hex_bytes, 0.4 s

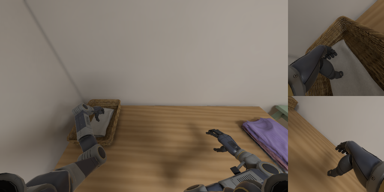R 431 620 261, -13 88 45, -23 -47 85, 83, tips 15 -3 124, 21 96 125, 4 96 125, -13 96 122, -27 95 107. L -367 672 487, -1 100 -3, -10 -3 -99, 63, tips 15 -9 124, 21 -87 125, 4 -87 125, -13 -86 121, -28 -89 109. Base. Head 0 42. Camera 1543, 0 67 74, 100 0 0

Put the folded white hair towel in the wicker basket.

80080080080080080022C8008008008008008008008008008008008008008008008058CD7488387A2AF9593800800800800800800800800800800800800800800800800800800800800
